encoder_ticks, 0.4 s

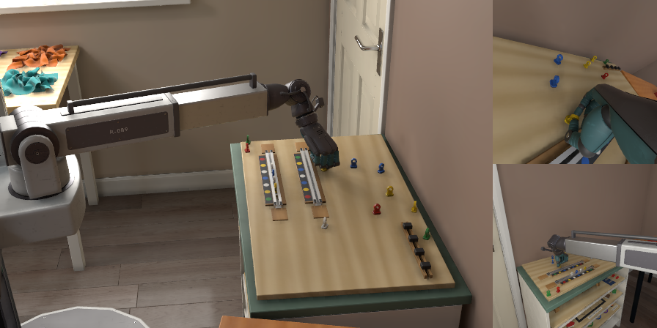R joints -6 88 233 -32 -78 77, 811 -3 806, -3 7 -100, 40 -91 -7, 0, tips 18 37 104, 19 59 104, 6 36 87, -9 31 78, -18 32 70. Torso joints 543. Base. Camera 150 -1560 1793, 23 84 -50, 96 -29 -3
1976,3045,233,1685,1155,2919,0,18,37,104,19,59,104,6,36,87,-9,31,78,-18,32,70,543,0,0,2048

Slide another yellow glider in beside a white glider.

1976,3043,233,1685,1157,2921,0,18,41,104,20,54,103,7,36,86,-9,31,77,-18,33,71,543,0,0,2048
